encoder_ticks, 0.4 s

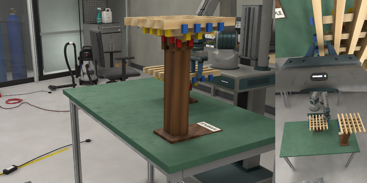R joints -52 19 -27 127 15 37 12, 397 182 946, 0 0 -100, 4 -100 0, 40. Torso joints 529. Base. Camera 1369 1476 1293, -44 -86 -26, -89 45 -1
1451,2263,1736,3497,2216,2464,2187,40,529,0,0,2048

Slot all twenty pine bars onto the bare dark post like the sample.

1414,2170,1706,3463,2134,2576,2261,40,529,0,0,2048
